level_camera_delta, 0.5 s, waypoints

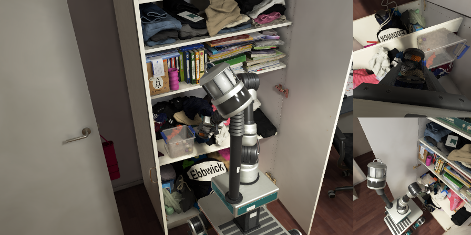R 108 1236 1756, -33 75 57, -93 -37 -4, 73. Camera 2110, -4 54 84, 100 7 0

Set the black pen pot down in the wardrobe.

R499600534530464470497
